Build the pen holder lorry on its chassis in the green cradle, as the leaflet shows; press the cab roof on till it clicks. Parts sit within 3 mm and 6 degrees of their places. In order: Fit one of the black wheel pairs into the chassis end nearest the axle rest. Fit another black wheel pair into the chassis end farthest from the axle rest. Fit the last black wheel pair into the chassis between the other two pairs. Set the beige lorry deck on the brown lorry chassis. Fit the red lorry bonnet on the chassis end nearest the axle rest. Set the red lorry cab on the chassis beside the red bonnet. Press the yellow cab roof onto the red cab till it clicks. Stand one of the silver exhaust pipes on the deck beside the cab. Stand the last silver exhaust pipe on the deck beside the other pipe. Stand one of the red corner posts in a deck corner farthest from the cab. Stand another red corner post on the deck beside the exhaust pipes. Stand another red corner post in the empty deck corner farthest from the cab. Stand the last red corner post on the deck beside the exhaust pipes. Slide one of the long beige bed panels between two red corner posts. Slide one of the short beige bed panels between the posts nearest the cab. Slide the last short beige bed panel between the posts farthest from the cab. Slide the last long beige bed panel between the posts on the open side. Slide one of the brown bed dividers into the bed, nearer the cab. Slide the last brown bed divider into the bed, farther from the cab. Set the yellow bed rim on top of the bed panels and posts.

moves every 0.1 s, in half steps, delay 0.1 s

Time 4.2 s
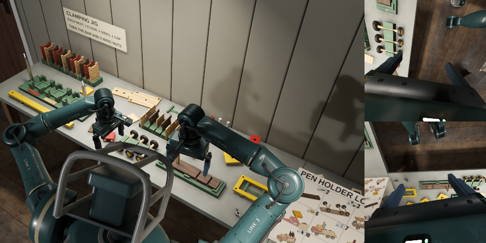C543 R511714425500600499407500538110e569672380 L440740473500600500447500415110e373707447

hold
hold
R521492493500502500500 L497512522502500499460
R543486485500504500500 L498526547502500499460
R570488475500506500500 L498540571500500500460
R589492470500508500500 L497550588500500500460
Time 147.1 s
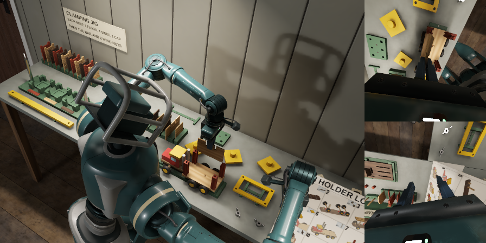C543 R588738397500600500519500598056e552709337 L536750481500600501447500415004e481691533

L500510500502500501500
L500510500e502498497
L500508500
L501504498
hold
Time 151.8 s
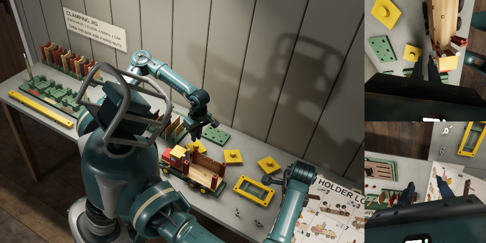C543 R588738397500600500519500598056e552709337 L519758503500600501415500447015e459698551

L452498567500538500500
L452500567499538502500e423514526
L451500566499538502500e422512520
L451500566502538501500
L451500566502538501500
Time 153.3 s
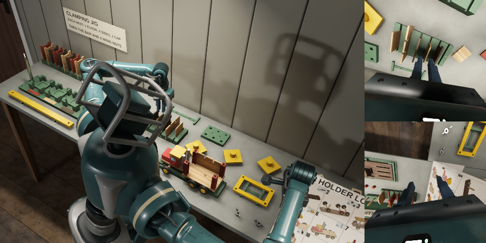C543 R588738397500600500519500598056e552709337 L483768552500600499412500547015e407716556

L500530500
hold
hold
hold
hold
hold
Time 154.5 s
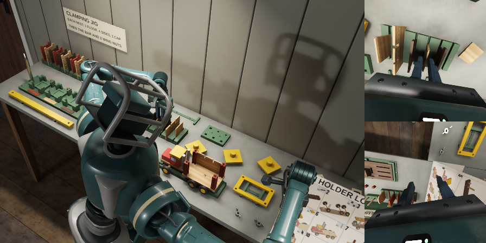C543 R588738397500600500519500598056e552709337 L482780553500600499415500553015e408717556

L500506500
hold
L500500500500500500485
hold
hold
hold
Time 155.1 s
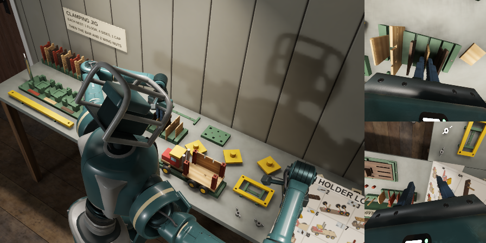C543 R588738397500600500519500598056e552709337 L482780553500600499415500553005e408717556

L500496500
L500478500
L500456500
L501432496
L505414489
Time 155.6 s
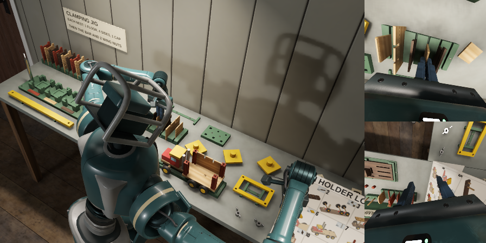C543 R588738397500600500519500598056e552709337 L482773552500600499415500553004e407715556

L513404475
L520404458500502500500
L529414439e545458505
L537432424e558454505
L543452413e569458503
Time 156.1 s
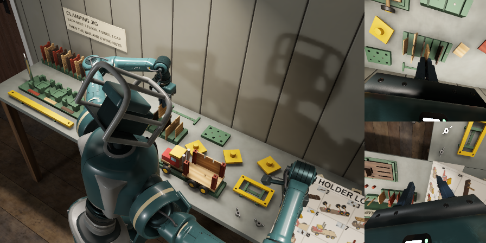C543 R588738397500600500519500598056e552709337 L488749542500600500415500553004e417706557

L546470405e577460499
L548484402e583460493
L549494400e587462488
L549498400e593464480
L549500400e595468474
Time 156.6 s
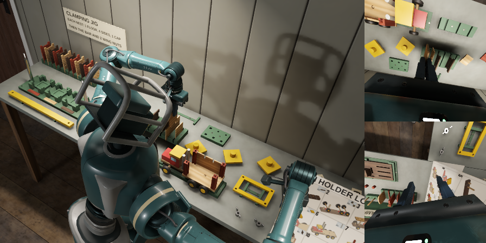C543 R588738397500600500519500598056e552709337 L501743515500600500415500553004e440696555

L549502400e595470467
L549504400
L549506400500500500500
L546510408
L531522436
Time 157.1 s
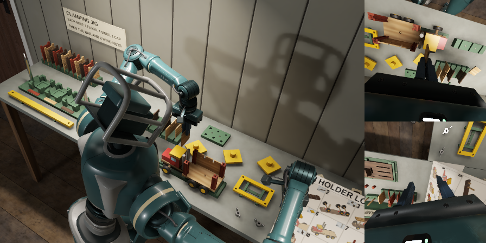C543 R588738397500600500519500598056e552709337 L515744486499600500415499553004e466689543

L516532467
L506524492
hold
hold
hold
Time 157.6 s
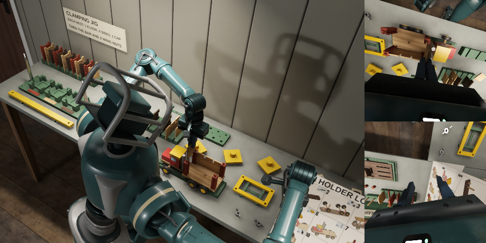C543 R588738397500600500519500598056e552709337 L517749482500600500415500553004e471691541

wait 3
L502506501
L504512501e502498497
L503514500
L501510498
L500508500
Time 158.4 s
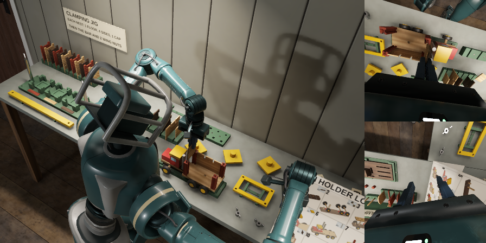C543 R588738397500600500519500598056e552709337 L518751482500600500415500553004e471691541

L500508500
L500506500
hold
hold
L500518500
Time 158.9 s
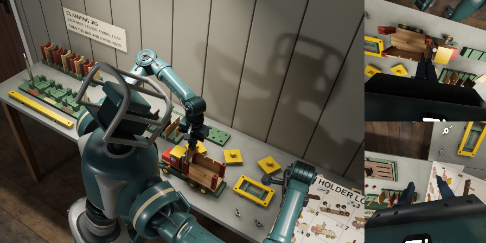C543 R588738397500600500519500598056e552709337 L518753482500600500415500553004e471691541

L500536500
L500548500
L500554500
L500554500
L500548500
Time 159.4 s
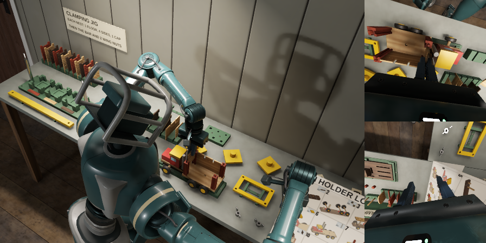C543 R588738397500600500519500598056e552709337 L517764482499600500415500553004e474698542

L500534500
L499520502
L500508500
hold
hold
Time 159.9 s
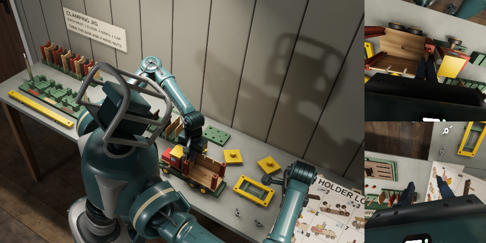C543 R588738397500600500519500598056e552709337 L517770482500600500415500553004e475700542

L500504500500498500511
hold
L500500500500500500500
hold
L500488500
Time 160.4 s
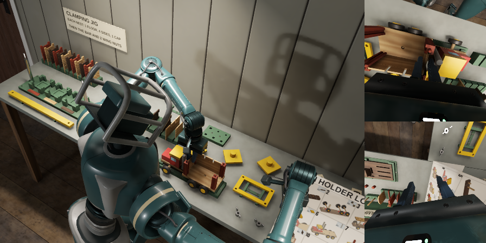C543 R588738397500600500519500598056e552709337 L517770482499600500415500553015e475700542

L500470500
L500450500e490470497
L499436502e486462495
L495440524
L487460562
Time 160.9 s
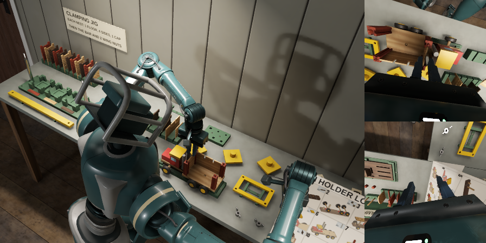C543 R588738397500600500519500598056e552709337 L517758484500600500415500553015e471694543

L479482591
L477494601
L477500604
L477502604e421518532
L479500605e423514526
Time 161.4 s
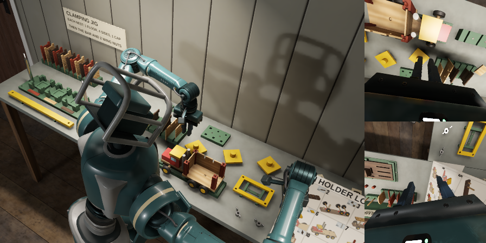C543 R588738397500600500519500598056e552709337 L511755510500600499415500553015e450698554

L479498605
L478504603
L478512600
L483534579
L493568541
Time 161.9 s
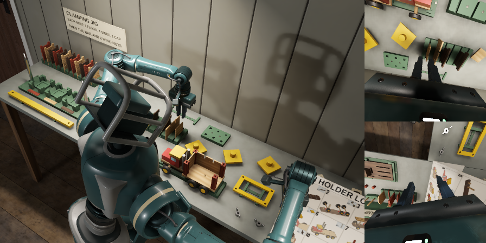C543 R588738397500600500519500598056e552709337 L506758537499600499415500553015e434705558

L499582512e497526505
L500570500501502498500e500518503
L501542498
hold
hold
